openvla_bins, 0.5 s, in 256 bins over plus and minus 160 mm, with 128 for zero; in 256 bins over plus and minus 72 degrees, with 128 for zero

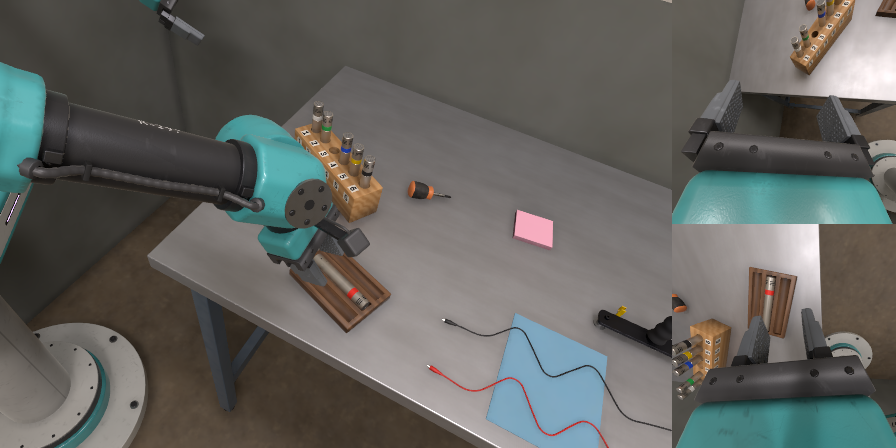R -21 51 616, 34 64 69, -46 75 -47, 42. L -223 -373 784, 78 43 45, -41 90 -14, 94. Camera 661, 11 -64 -76

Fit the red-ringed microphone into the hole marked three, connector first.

167 144 196 134 117 173 113 128 128 128 128 128 128 255
